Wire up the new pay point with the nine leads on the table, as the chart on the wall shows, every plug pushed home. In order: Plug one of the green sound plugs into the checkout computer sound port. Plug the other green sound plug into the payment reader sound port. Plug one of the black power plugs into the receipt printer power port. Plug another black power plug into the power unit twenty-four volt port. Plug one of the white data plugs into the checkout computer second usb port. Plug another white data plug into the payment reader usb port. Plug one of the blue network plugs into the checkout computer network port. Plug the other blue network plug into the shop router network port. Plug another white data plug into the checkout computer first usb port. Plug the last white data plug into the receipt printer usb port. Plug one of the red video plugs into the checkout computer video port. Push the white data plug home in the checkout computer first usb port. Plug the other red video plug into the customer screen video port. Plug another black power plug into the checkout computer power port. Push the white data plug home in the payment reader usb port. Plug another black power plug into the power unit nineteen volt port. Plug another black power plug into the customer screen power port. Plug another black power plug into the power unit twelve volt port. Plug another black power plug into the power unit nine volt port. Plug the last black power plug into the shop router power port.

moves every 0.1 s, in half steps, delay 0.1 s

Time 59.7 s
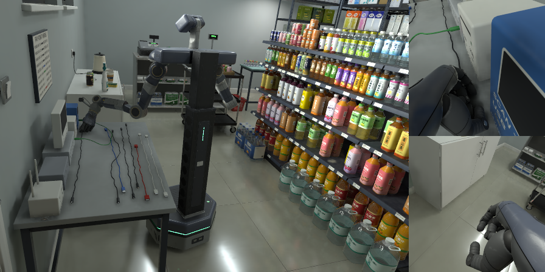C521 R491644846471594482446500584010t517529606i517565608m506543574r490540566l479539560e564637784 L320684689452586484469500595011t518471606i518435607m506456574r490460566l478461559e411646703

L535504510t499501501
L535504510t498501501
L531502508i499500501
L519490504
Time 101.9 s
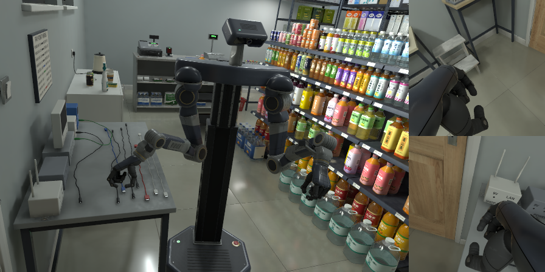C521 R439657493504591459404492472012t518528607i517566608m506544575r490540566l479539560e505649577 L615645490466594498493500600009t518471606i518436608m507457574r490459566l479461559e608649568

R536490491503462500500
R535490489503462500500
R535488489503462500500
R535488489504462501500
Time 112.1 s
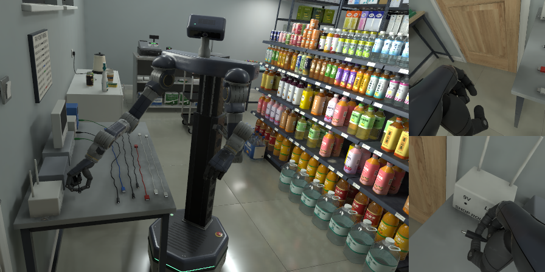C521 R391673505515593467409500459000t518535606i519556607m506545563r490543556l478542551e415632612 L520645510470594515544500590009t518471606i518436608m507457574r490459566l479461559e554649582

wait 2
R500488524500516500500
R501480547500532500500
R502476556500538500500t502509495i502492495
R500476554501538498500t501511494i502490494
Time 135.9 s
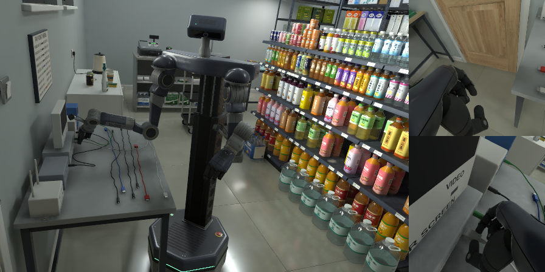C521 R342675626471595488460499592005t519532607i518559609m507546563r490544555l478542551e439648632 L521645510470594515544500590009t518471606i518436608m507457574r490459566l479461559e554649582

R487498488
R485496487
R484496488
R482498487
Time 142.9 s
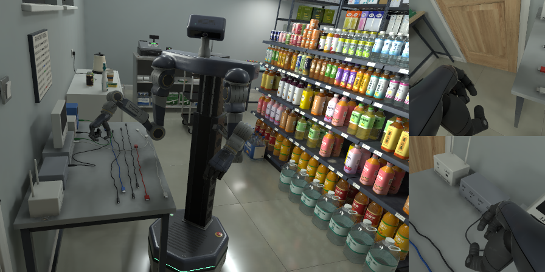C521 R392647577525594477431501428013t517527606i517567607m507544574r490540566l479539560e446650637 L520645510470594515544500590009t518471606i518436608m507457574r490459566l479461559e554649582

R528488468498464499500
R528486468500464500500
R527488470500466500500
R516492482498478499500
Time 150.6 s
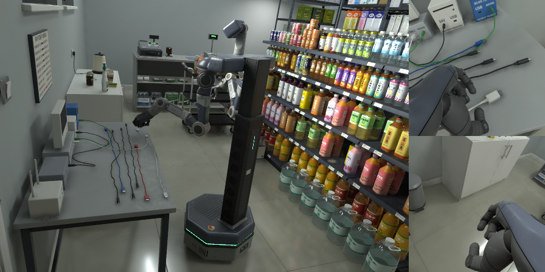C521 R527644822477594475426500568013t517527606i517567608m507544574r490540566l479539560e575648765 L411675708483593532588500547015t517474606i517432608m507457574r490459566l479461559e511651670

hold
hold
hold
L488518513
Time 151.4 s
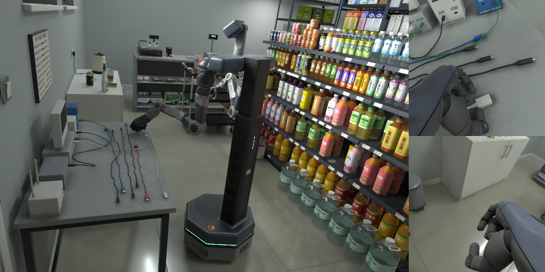C521 R527644822477594475426500568013t517527606i517567607m507544574r490540566l479539560e575648765 L406684712482593531587500550015t517474606i517432608m507457574r490459566l479461559e507650671

L501522498
Lt500496501i500504501
Lt500496501
L501514498
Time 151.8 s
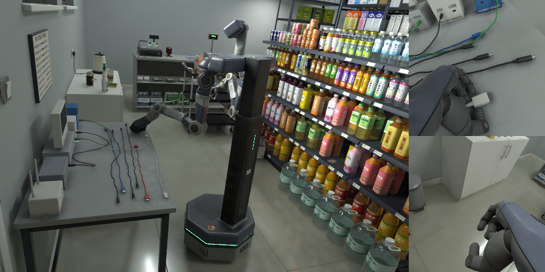C521 R528644822477594475426500568013t517527606i517567607m507544574r490540566l479539560e575648765 L406685712481593532587501550012t518472605i517435607m507457574r490459566l479461559e507650671

Lt500497501i501505500
hold
Li500504501
L504514498t499498501i500504501
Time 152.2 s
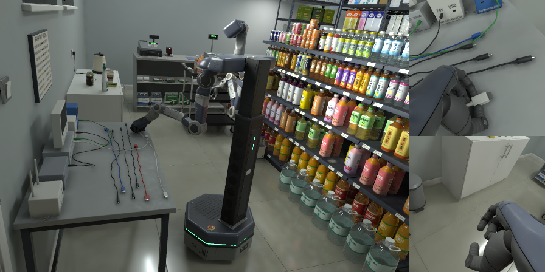C521 R527644822477594475426500568013t517527606i517567607m507544574r490540566l479539560e575648765 L406685712481593532587501550006t518470606i518440607m507457574r490459566l479461559e507650671

Lt499500501i499499501
Lt500495498i501505497m500500499r500500498l500500499
Lt501487494i503512493m500500497r500500497l500500497
L504512498t501483492i503517490l501500497
L502502497m500500497r500500497
L502486497t500483492i501519490m500500497r500500497l501499498
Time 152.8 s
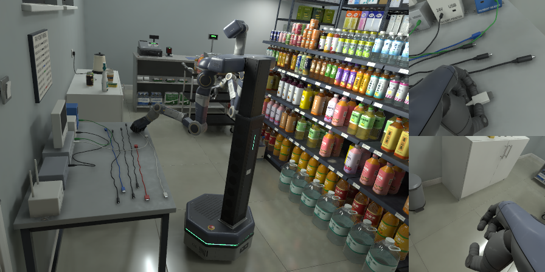C521 R527644822477594475426500568013t517527606i517567607m507544574r490540566l479539560e575648765 L406685712481593532587500550004t519467605i521440607m507457571r490459563l479461557e507650671

L501458498i501519489m500500497l501499498
L501430498t501484491i501517489m500500497r500500497l500500498
L504418498t502488494i502513492m500500497l500500498
L503422500t501493496i501509494m500500497r500500497l500500498
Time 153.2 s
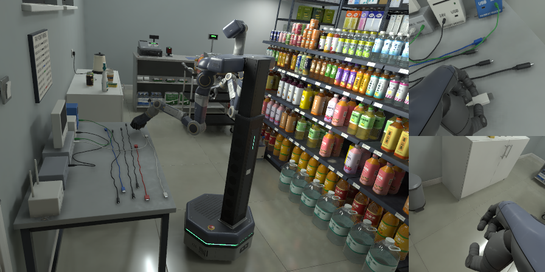C521 R527644822477594475426500568013t517527606i517567607m507544574r490540566l479539560e575648765 L406675712482593531586500550004t518467606i520440608m507456568r490459560l479460554e504650671

L500452500t501491495i500511493m500500497l500499498
L501484498t501492496i499510494m500500497r500499497l500499498
Lt500493497i500509495m500499498
Lt500493496l500499499
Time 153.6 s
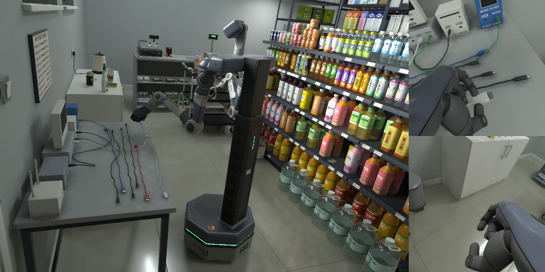C521 R527644822477594475426500568013t517527606i517567607m507544574r490540566l479539560e575648765 L406666712482593531587500550004t519467606i519440608m507456564r490459557l478459552e501650672

Lm500499499r499499499
hold
B501501500
B508504500
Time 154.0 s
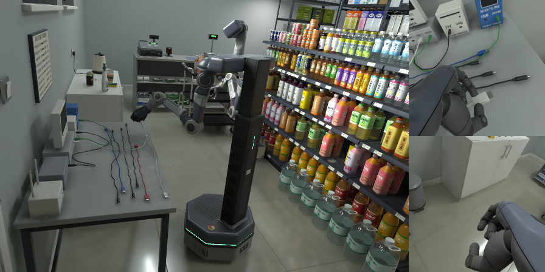C521 R527644822477594475426500568013t517527606i517567607m507544574r490540566l479539560e575648765 L406666712482593531587500550005t519467606i518440608m507455563r490458556l478458551e501650672

B518509500
B528514501
B537519501
B545523501
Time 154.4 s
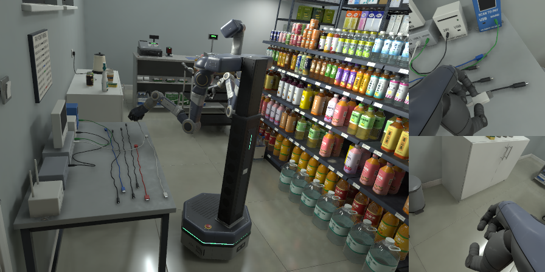C521 R518644824477594475426500567013t517527606i517567607m507544574r490540566l479539560e563648768 L397666715481593531586500550005t519467606i518440608m507455563r490458556l478458551e489650675

B550525501
B554527502
B556528502
B555529501
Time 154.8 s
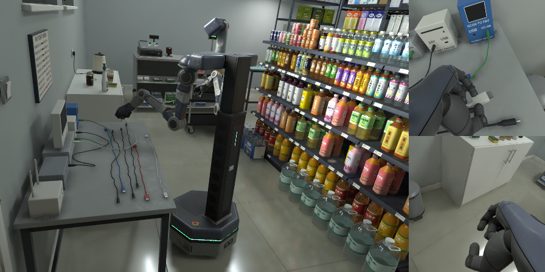C521 R492644831477594475426500567013t517527606i517567608m507544574r490540566l479539560e537648776 L372666721482593531586500551005t519467606i518440608m507455563r490458556l478458551e464650682

B553527501
B549525501
B543522501
B536518501
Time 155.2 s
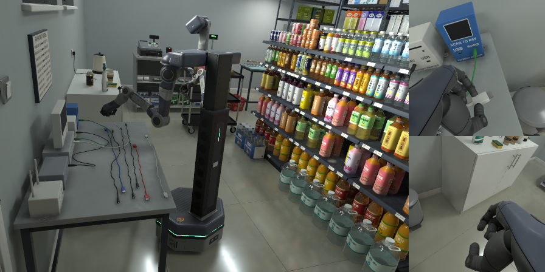C521 R467644838478594475426500567013t517527606i517567608m507544574r490540566l479539560e514648782 L347667727482593531586500551005t519467606i518440608m507455563r490458556l478458551e441650688

B527513501
B517509501
hold
hold
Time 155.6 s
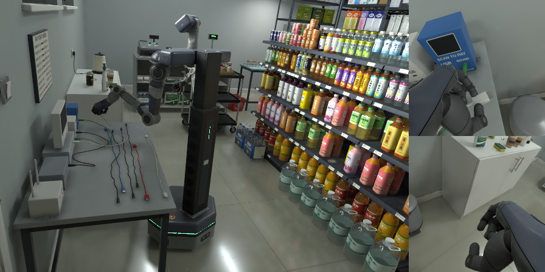C521 R455644841478594475425500567013t517527606i517567608m507544574r490540566l479539560e505648784 L336667729482593531586500551005t519467606i518440608m507455563r490458556l478458551e432650690

hold
hold
hold
hold
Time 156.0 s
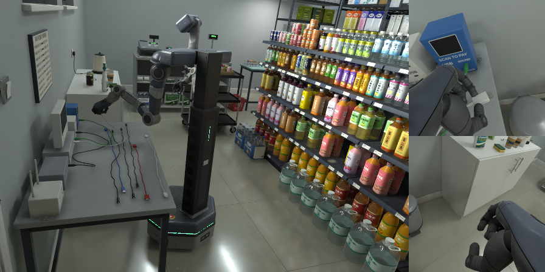C521 R457644840477594475426500567013t517527606i517567608m507544574r490540566l479539560e505648784 L337666729481593531586500551005t519467606i518440608m507455563r490458556l478458551e432650690

hold
hold
hold
hold
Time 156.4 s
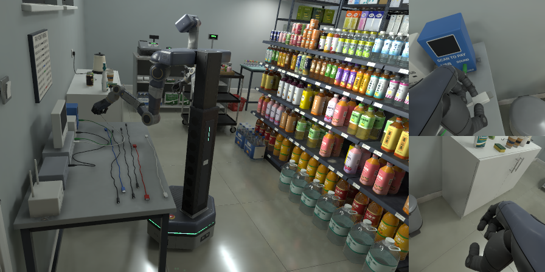C521 R456644840478594475425500567013t517527606i517567607m507544574r490540566l479539560e505648784 L336666729481593531586500551005t519467606i518440608m507455563r490458556l478458551e432650690

L501500486500484500500
L500500473499470502500
L502500467499464502500
L503502468500464500500
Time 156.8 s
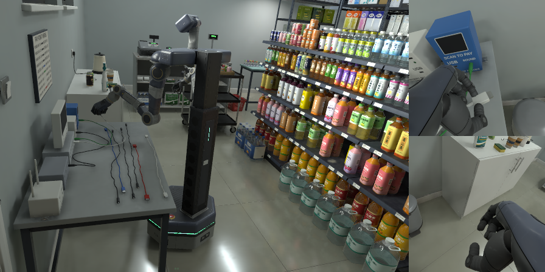C521 R456644840478594475425500567013t517527606i517567607m507544574r490540566l479539560e505648784 L336666725477593528578501563005t519467606i518440608m507455563r490458556l478458551e432650691

L503502468500464500500
L501500468499462502500
L501500468499462502500
L501500468499464502500
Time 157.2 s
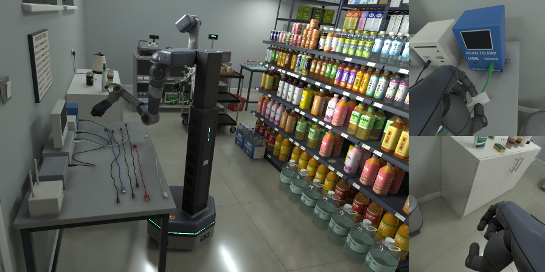C521 R456644840477594475425500567013t517527606i517567607m507544574r490540566l479539560e505648784 L336667718469593520557501582005t519467606i518440608m507455563r490458556l478458551e429649692

L501502468500464500500
L502502470500462500500
L502500470499462502500
L500502473499464502500
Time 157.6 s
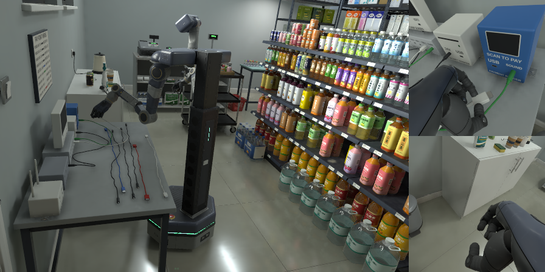C521 R456644840477594475425500567013t517527606i517567608m507544574r490540566l479539560e505648784 L336667711464593510531502595005t519467606i518440608m507455563r490458556l478458551e425648694

L497508480500464500500
L495512486500464500500
L493516493499464502500
L492518497499464502500
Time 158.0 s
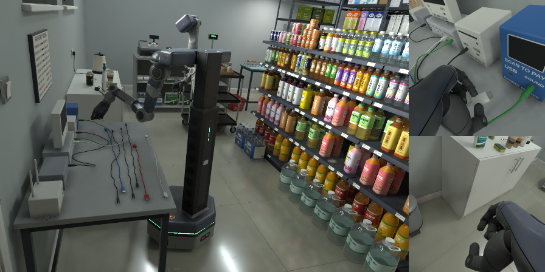C521 R456644840477594475425500567013t517527606i517567607m507544574r490540566l479539560e505648784 L335669707462592499504502600005t519467606i518440608m507455563r490458556l478458551e419646697

L494518498500464500500
L494518498502468501500
L496510499502480501500
L500502500
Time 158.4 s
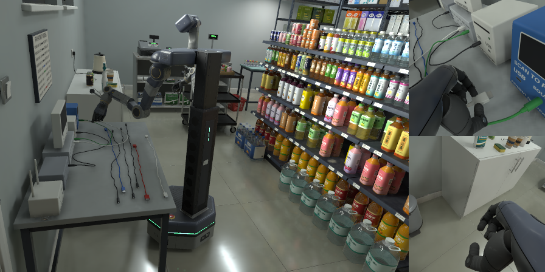C521 R456644840478594475425500567013t517527606i517567607m507544574r490540566l479539560e505648784 L333674706462592490479502598005t519467606i518440608m507455563r490458556l478458551e413643701

hold
L501498498500500500500
L501498498
L497498498
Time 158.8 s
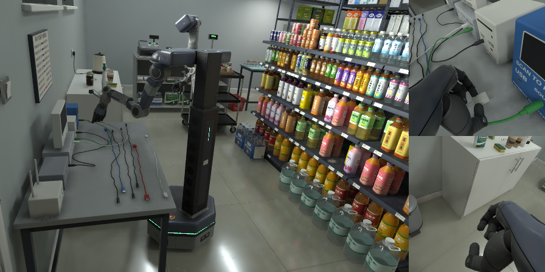C521 R456644840477594475425500567013t517527606i517567608m507544574r490540566l479539560e505648784 L333674706463592489477502597005t519467606i518440608m507455563r490458556l478458551e412643701

L478502489498500499500
L458504482497498498500
L452504481
L456502483497498500500t499492496i502511494r500499500
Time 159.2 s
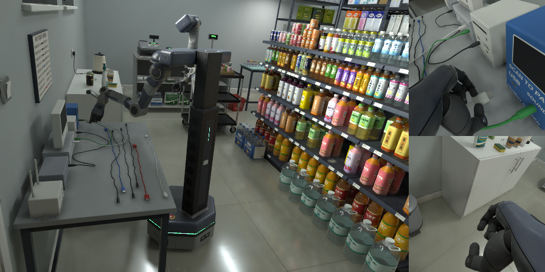C521 R456644840477594475425500567013t517527606i517567607m507544574r490540566l479539560e505648784 L327675704464592487477504597005t519467606i518440608m507455563r490458556l478458551e407640703

L468502487t499493496i502510494
L477498491
L489498495
hold
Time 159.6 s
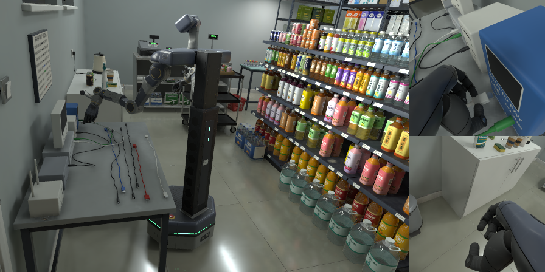C521 R456644840477594475425500567013t517527606i517567607m507544574r490540566l479539560e505648784 L320675702464592486476505597005t518467606i518440608m507455563r490457556l478458551e402637703

hold
hold
hold
L498498499504496501500
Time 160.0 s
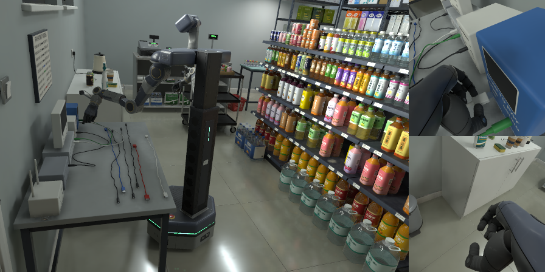C521 R456644840478594475425500567013t517527606i517567608m507544574r490540566l479539560e505648784 L320675701464592486476505597005t518467606i518440608m507455563r490457556l478458551e402637703

L497500498510490500500
L497500498
L497498498
L497498498
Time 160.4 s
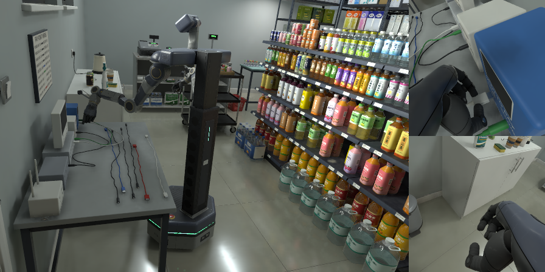C521 R456644840478594475425500567013t517527606i517567607m507544574r490540566l479539560e505648784 L319675701464593489472501596005t518467606i518440608m507455563r490457556l478458551e401636704

L495498496
L495498496
L492498497t501491495i503512493
L491498496t501489495i503514492
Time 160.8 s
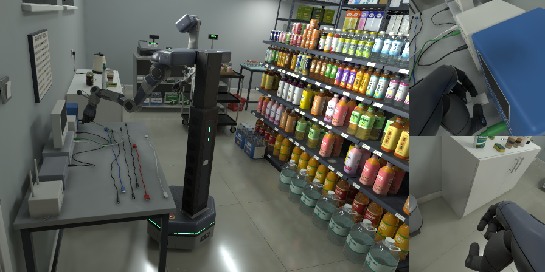C521 R456644840477594475425500567013t517527606i517567607m507544574r490540566l479539560e505648784 L318675701465593489471501596005t517467606i518440608m507455563r490457556l478458551e400635704

L490496497t502487493i503515490
L490498497t503486493i502517489
Lt504484491i502519487
Lt504483490i504520487
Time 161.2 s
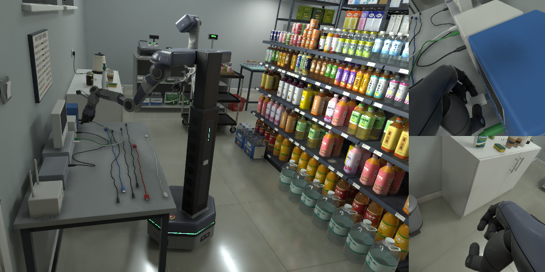C521 R456644841477594475425500567013t517527606i517567608m507544574r490540566l479539560e505648784 L317675700465593489471501596004t516467606i518439608m507455563r490457556l478458551e399635704

Lt504483490
hold
hold
hold
L492496501t505480488i504522484
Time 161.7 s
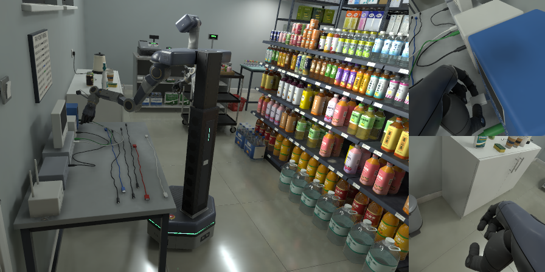C521 R456644840477594475425500567013t517527606i517567608m507544574r490540566l479539560e505648784 L317675700465593488471501596004t516467606i519439608m507455563r490457556l478458551e399635704

L489496502t505478487i504523483
L486496502t506478486i505524482
L484496501
L483496500
